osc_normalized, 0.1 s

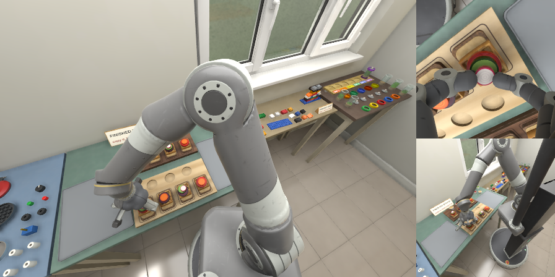R 184 450 78, 1 5 -100, 21 98 5, 18, tips 0 -23 158, 30 111 168, 0 19 160, -30 115 165. Base. Camera 15 160 778, 61 2 -79, 4 -100 0

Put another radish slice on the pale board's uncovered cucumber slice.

[0.002, 0.000, -0.004, 0.000, 0.000, 0.000, 0.95, 0.000, 0.000, 0.000, 0.000, 0.000, 0.000, 0.000, 0.000, 0.000, 0.000, 0.000, 0.000, 0.000, 0.000, 0.000]
